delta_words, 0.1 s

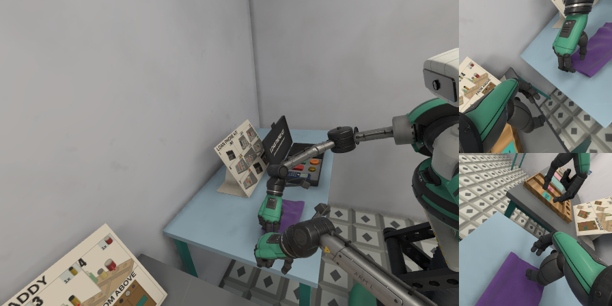R 82 617 557, 1 100 0, -47 0 -88, 38, tips 15 21 125, 24 73 126, 6 73 126, -10 40 66, -21 39 60. L 48 536 374, 0 100 -1, 75 -1 -66, 34, tips 15 -22 124, 24 -72 126, 6 -71 125, -10 -40 66, -21 -39 59. Base. Camera 669, -6 44 90, 99 15 0

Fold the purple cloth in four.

R left 7 down 27 away 6 cw 2 open 1t500500500i500500500m500500500r500500499l500500500 L right 0 tipaway 0 open 1t500500500i500500500m500499500r500500499l500500499 B500500500
